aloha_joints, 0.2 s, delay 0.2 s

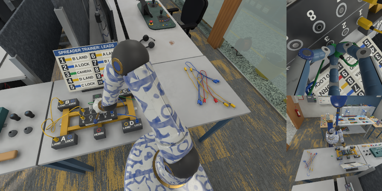R joints -23 40 15 124 9 -23 -14, 481 319 876, 49 41 -77, 63 44 64, 6, tips 0 -7 144, 11 6 146, -12 6 145. Torso joints 570. Base. Camera 10 134 1584, 57 -13 -81, -23 -97 0
[-0.404, 0.699, 0.254, 2.167, 0.158, -0.403, -0.252, 0.04, 0.000, -0.007, 0.144, 0.011, 0.006, 0.146, -0.012, 0.006, 0.145, 0.570, 0.000, 0.000, 0.000]

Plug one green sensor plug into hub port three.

[-0.406, 0.718, 0.251, 2.160, 0.157, -0.412, -0.253, 0.04, 0.000, 0.000, 0.140, -0.017, -0.004, 0.126, 0.017, -0.004, 0.126, 0.569, 0.000, 0.000, 0.000]
